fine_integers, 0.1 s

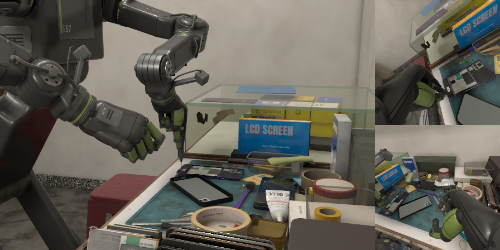R 370 -244 136, 0 65 -76, 100 0 0, 16, tips 17 25 107, 17 69 108, 6 44 74, -10 40 66, -21 39 59. L 366 7 87, 7 2 -100, 7 -100 -1, 2, tips 17 -34 124, 16 -56 126, 6 -45 62, -10 -44 56, -20 -38 54. Base. Camera 690 -953 349, -29 93 -21, 95 30 -1
36999,-24359,13581,-18162,-18148,-6668,1595,1716,2525,10653,1722,6865,10757,638,4376,7396,-960,4004,6613,-2115,3906,5941,36616,711,8700,-31225,-1146,-1030,162,1726,-3390,12405,1614,-5570,12564,647,-4534,6205,-1005,-4364,5561,-2040,-3830,5422,0,0,0

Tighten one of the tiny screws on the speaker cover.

37014,-24352,13559,-18163,-18147,-6667,1627,1739,2467,10657,1738,6921,10772,638,4371,7331,-964,4008,6613,-2138,3951,5901,36655,801,8604,-31261,1084,-1029,0,1808,-5211,11799,2008,-3648,11752,645,-4529,6193,-1020,-4378,5519,-1977,-3834,5451,5,3,-1
